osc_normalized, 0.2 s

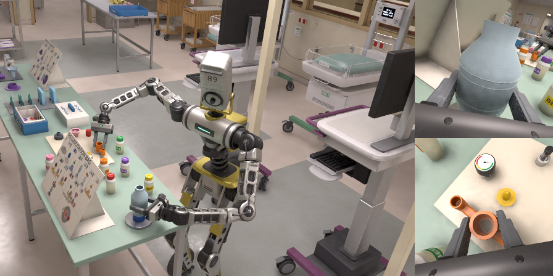R 295 -563 58, 47 33 -82, 57 -82 0, 40. L 504 -6 94, 24 -97 -9, -97 -24 0, 70. Base. Camera 1434 1037 1159, -70 -54 -46, -65 76 10

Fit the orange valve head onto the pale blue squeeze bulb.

[0.004, 0.020, 0.175, 0.000, 0.000, 0.000, 0.99, 0.000, 0.000, 0.000, 0.000, 0.000, 0.000, -0.10, 0.000, 0.000, 0.000]
